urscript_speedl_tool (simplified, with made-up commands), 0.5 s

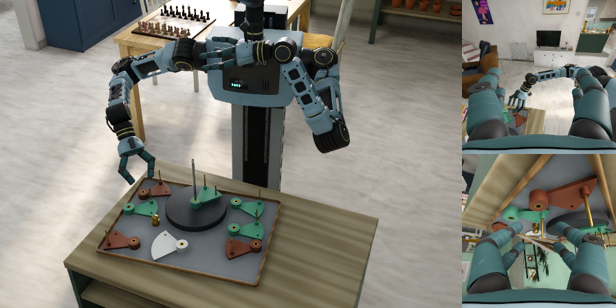R -301 1000 1239, 34 71 -62, 88 0 47, 48, tips 19 -32 131, 19 32 131, -19 32 131, -19 -32 131. L -65 624 1359, -97 13 23, 23 2 97, 112, tips 19 66 131, 19 -66 131, -19 -66 131, -19 66 131. Base. Camera 1889, -1 59 81, 100 1 0

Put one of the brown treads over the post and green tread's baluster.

right: speedl(in_tool([0.046, 0.002, 0.059, 0.00, 0.00, 0.00]), a=5)
right: rq_move(202)
right: set_thumb([0.000, 0.026, 0.000])
right: set_index([0.000, -0.023, 0.000])
right: set_middle([0.000, -0.023, 0.000])
right: set_ring([0.000, 0.023, 0.000])
left: speedl(in_tool([0.000, 0.000, 0.000, 0.00, 0.00, 0.00]), a=5)
left: rq_move(0)
left: set_thumb([0.000, 0.000, 0.000])
left: set_index([0.000, 0.000, 0.000])
left: set_middle([0.000, 0.000, 0.000])
left: set_ring([0.000, 0.000, 0.000])
set_base([0.000, 0.000, 0.000])
